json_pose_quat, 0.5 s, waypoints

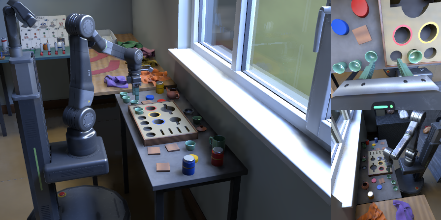R 378 195 834, 0 -1 -100, -1 -100 1, 64. Base. Camera 28 -1598 1584, 25 87 -42, 96 -28 0
{"arm": {"position": [0.378, 0.195, 0.834], "rotation": [0.004, 1.000, -0.004, 0.002], "gripper": 0.064}, "base": [0.000, 0.000, 0.000]}

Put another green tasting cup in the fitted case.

{"arm": {"position": [0.380, 0.253, 0.804], "rotation": [0.001, 1.000, -0.003, 0.001]}}
